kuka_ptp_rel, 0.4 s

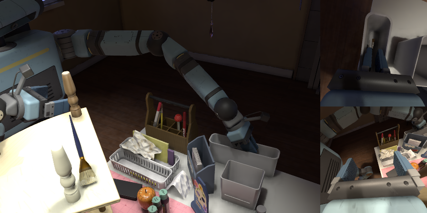R joints 45 22 -17 132 -92 81 1, 426 -91 384, 10 94 -32, 99 -13 -8, 94. L joints 93 23 -119 52 -95 42 45, 894 296 92, 57 5 -82, 9 -100 0, 13. Torso joints 174. Camera 1087 -511 807, -48 68 -55, 84 54 -7

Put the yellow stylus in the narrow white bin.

R: PTP_REL {A1 0.18, A2 -0.03, A3 0.02, A4 -0.08, A5 0.07, A6 0.05, A7 0.10}
L: PTP_REL {A1 7.87, A2 2.27, A3 0.28, A4 6.70, A5 2.20, A6 6.05, A7 0.81}
SET_torso({t1 -1.2})
